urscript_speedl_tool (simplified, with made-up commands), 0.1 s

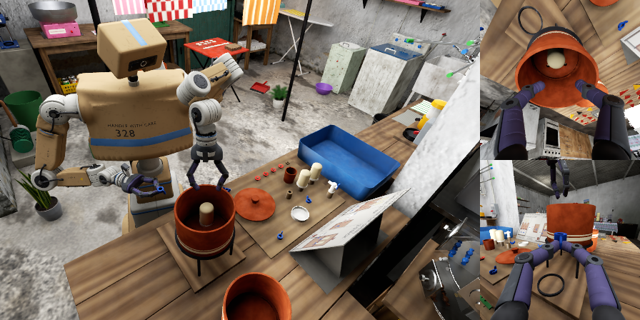R -242 717 635, 90 -16 -40, -40 2 -91, 0, tips 0 -6 145, 0 7 146. L -50 587 548, 5 97 -25, 100 -6 -2, 49, tips 0 33 146, 0 -33 147. Base. Camera 907, 6 65 76, 100 -9 0

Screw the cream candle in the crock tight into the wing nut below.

right: speedl(in_tool([0.002, -0.001, -0.003, 0.00, 0.00, 0.00]), a=5)
right: rq_move(255)
right: set_thumb([0.000, 0.000, 0.000])
right: set_index([0.000, 0.000, 0.000])
left: speedl(in_tool([0.006, -0.001, 0.002, 0.00, 0.00, 0.00]), a=5)
left: rq_move(155)
left: set_thumb([0.000, 0.000, 0.000])
left: set_index([0.000, 0.000, 0.000])
set_base([0.000, 0.000, 0.00])
